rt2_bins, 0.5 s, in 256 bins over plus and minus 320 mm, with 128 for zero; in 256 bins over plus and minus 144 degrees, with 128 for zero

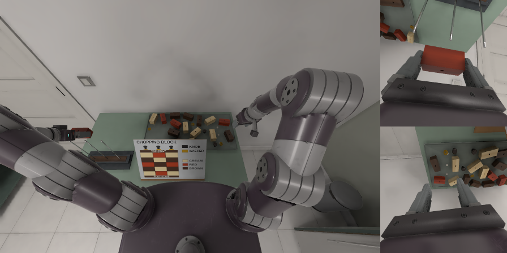R 446 -265 355, 29 5 -96, -16 99 0, 56. L 388 570 348, 57 -3 -82, 0 100 -4, 85. Base. Head 0 54. Camera 14 2 941, 58 0 -81, 0 -100 0

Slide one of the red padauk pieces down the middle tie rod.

0 128 128 128 128 128 128 105 126 131 126 128 128 128 50 128 128 128 128 128
